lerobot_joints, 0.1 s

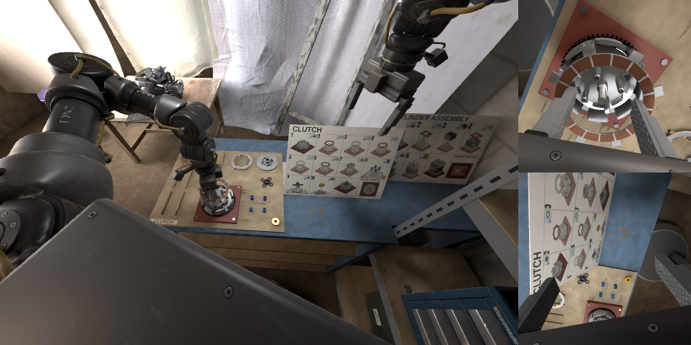R joints 135 -6 -139 73 -49 57 -145, 591 -67 402, 0 0 -100, -71 -70 0, 110. L joints 98 52 -116 135 -73 -11 118, 368 325 126, 0 1 -100, 79 61 1, 63. Torso joints 779. Base. Head 24 52. Camera 119 29 668, 56 25 -79, 41 -91 0
{"right_j1.pos": 134.5, "right_j2.pos": -5.7, "right_j3.pos": -139.5, "right_j4.pos": 73.1, "right_j5.pos": -48.9, "right_j6.pos": 56.9, "right_j7.pos": -144.6, "right_grip.pos": 100, "left_j1.pos": 97.7, "left_j2.pos": 51.8, "left_j3.pos": -115.8, "left_j4.pos": 134.6, "left_j5.pos": -72.9, "left_j6.pos": -10.6, "left_j7.pos": 117.8, "left_grip.pos": 57, "t1.pos": 779.1, "forward.pos": 0.0, "left.pos": 0.0, "turn_left.pos": 0.0, "pan.pos": 24.0, "tilt.pos": 52.0}

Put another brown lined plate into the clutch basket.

{"right_j1.pos": 134.6, "right_j2.pos": -5.6, "right_j3.pos": -139.3, "right_j4.pos": 73.3, "right_j5.pos": -48.9, "right_j6.pos": 56.8, "right_j7.pos": -144.6, "right_grip.pos": 100, "left_j1.pos": 95.7, "left_j2.pos": 51.3, "left_j3.pos": -116.0, "left_j4.pos": 133.9, "left_j5.pos": -72.0, "left_j6.pos": -12.4, "left_j7.pos": 117.4, "left_grip.pos": 59, "t1.pos": 779.2, "forward.pos": 0.0, "left.pos": 0.0, "turn_left.pos": 0.0, "pan.pos": 24.0, "tilt.pos": 52.0}
